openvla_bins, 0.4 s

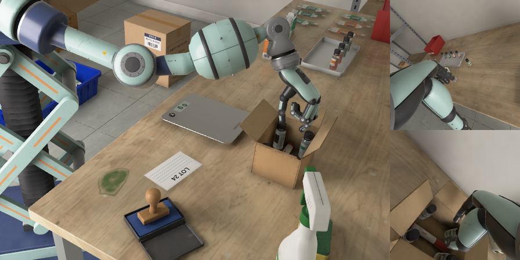R 230 -17 1001, -22 85 48, 85 40 -33, 20, tips 15 22 124, 15 71 125, 6 44 74, -10 40 66. L -12 -430 1225, -5 81 59, -97 11 -23, 96, tips 15 12 123, 21 -106 124, 4 -106 125, -13 -107 122. Camera 690, 5 -81 -59

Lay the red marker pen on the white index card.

122 169 159 129 125 129 53 128 128 128 128 128 128 128 128 128 128 128 128 128 128 128 128 128 128 255 128 128 128 128 128 128 128 128 128 128 128 128
